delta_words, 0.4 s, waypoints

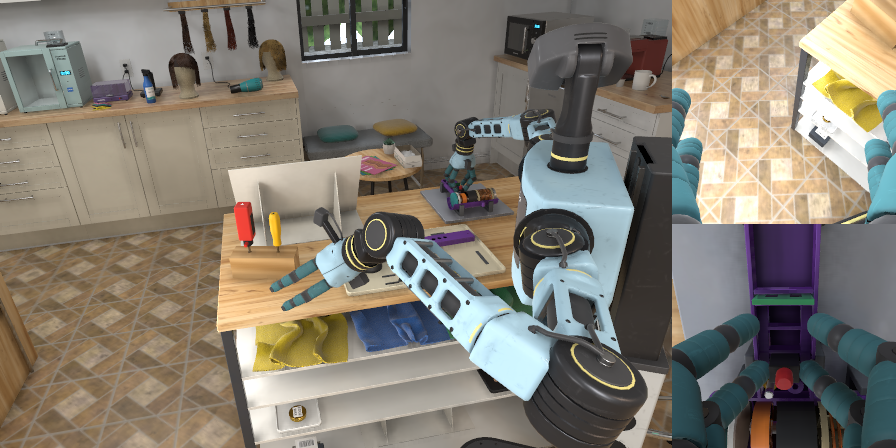R 401 718 1633, -5 99 14, 98 3 17, 29, tips 19 -23 131, 19 22 131, -19 18 133, -19 -17 133. L -77 477 721, -63 61 49, 61 0 79, 112, tips 19 66 131, 19 -66 131, -19 -66 131, -19 66 131. Base. Camera 793, -3 46 89, 100 6 0

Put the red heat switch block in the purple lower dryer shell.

R down 1 open 1t500500500i500500500m500517501r500493500 L right 0 tipaway 0t500500500r500500500 B500500500
